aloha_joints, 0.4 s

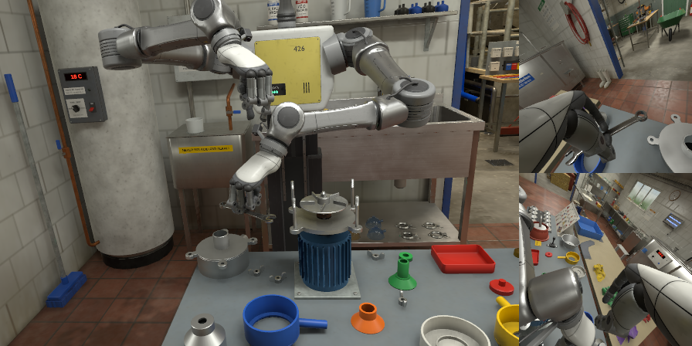R joints 84 54 -65 112 78 -63 35, 654 -54 458, 0 0 -100, 70 71 0, 13, tips 15 30 134, 16 71 135, 7 47 81, -11 44 71. L joints 66 28 -73 97 46 -55 55, 647 -99 228, -10 -14 -99, -80 59 -1, 0, tips 18 -39 122, 19 -62 123, 7 -49 68, -11 -46 60. Torso joints 820. Base. Camera 1456 42 602, -94 -12 -32, -10 99 -7
[1.145, 0.485, -1.273, 1.701, 0.809, -0.967, 0.965, 0.00, 0.018, -0.039, 0.122, 0.019, -0.062, 0.123, 0.007, -0.049, 0.068, -0.011, -0.046, 0.060, 1.473, 0.944, -1.139, 1.961, 1.359, -1.105, 0.612, 0.13, 0.015, 0.030, 0.134, 0.016, 0.071, 0.135, 0.007, 0.047, 0.081, -0.011, 0.044, 0.071, 0.820, 0.000, 0.000, 0.000]

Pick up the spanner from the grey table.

[1.263, 0.730, -1.215, 1.795, 1.445, -0.889, 0.248, 0.00, 0.017, -0.045, 0.120, 0.020, -0.056, 0.120, 0.007, -0.049, 0.068, -0.011, -0.046, 0.060, 1.471, 0.941, -1.149, 1.974, 1.338, -1.096, 0.556, 0.13, 0.015, 0.030, 0.134, 0.016, 0.072, 0.135, 0.007, 0.047, 0.081, -0.011, 0.044, 0.071, 0.820, 0.000, 0.000, 0.000]
